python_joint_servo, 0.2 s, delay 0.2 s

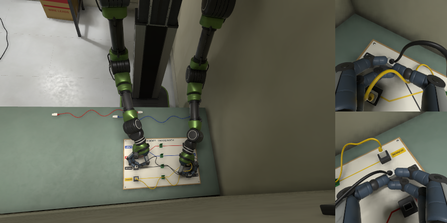R joints -11 7 77 40 -28 81, 672 -116 44, 70 -19 -69, -35 -93 -11, 1, tips 0 -11 130, 12 14 131, -12 0 127. L joints -4 15 65 50 -30 66, 733 175 44, 70 22 -68, 37 -92 9, 0, tips 0 10 129, 12 -15 132, -12 0 127. Torso joints 692. Base. Camera 844 -161 1162, -40 20 -89, 8 98 18
right.servo_j([-0.196, 0.113, 1.347, 0.690, -0.485, 1.410])
right.gripper.move(0.001)
right.move_thumb(0.000, -0.011, 0.130)
right.move_index(0.012, 0.014, 0.131)
right.move_middle(-0.012, 0.000, 0.127)
left.servo_j([-0.061, 0.269, 1.136, 0.874, -0.518, 1.159])
left.gripper.move(0.000)
left.move_thumb(0.000, 0.010, 0.129)
left.move_index(0.012, -0.015, 0.132)
left.move_middle(-0.012, 0.000, 0.127)
torso.move(0.692)
base.move(0.000, 0.000, 0.000)

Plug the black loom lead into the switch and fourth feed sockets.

right.servo_j([-0.160, 0.113, 1.323, 0.912, -0.491, 1.278])
right.gripper.move(0.000)
right.move_thumb(0.000, -0.006, 0.128)
right.move_index(0.012, 0.001, 0.122)
left.servo_j([-0.031, 0.276, 1.103, 1.059, -0.538, 1.054])
left.move_thumb(0.000, 0.001, 0.124)
left.move_index(0.012, -0.003, 0.127)
